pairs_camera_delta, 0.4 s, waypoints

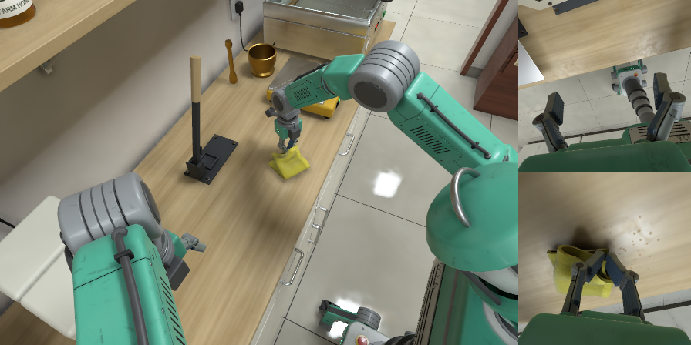R 98 -80 1054, 7 61 79, 86 -43 26, 3. L -132 174 477, 5 60 80, 48 -72 50, 116. Base. Camera 828, -4 -60 -80

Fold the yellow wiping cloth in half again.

R: position x=+3 y=-3 z=+0 rotation rx=+0.0 ry=+0.1 rz=+0.0 grip=+12 | L: position x=+0 y=+0 z=+0 rotation rx=+0.1 ry=+0.0 rz=+0.0 | base forward=-1 left=-1 turn_left=+0.0
